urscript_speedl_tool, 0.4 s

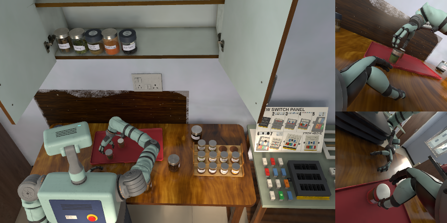R -429 1457 1056, 0 100 -1, -80 0 -60, 54, tips 13 5 105, 17 72 105, 4 72 106. L -461 1519 924, 92 34 21, 23 0 -97, 66, tips 13 0 104, 18 -78 105, 4 -79 105. Base. Camera 2267, -3 73 69, 100 4 0

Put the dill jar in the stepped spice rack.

speedl(in_tool([0.002, -0.001, 0.055, 0.00, -0.01, 0.00]), a=5) # right
rq_move(125) # right
set_thumb([0.000, 0.007, 0.000]) # right
set_index([0.000, -0.012, 0.000]) # right
set_middle([0.000, -0.013, 0.000]) # right
speedl(in_tool([0.000, 0.000, 0.000, 0.00, 0.00, 0.00]), a=5) # left
rq_move(45) # left
set_thumb([0.000, 0.000, 0.000]) # left
set_index([0.000, 0.000, 0.000]) # left
set_middle([0.000, 0.000, 0.000]) # left
set_base([0.000, 0.000, 0.000])
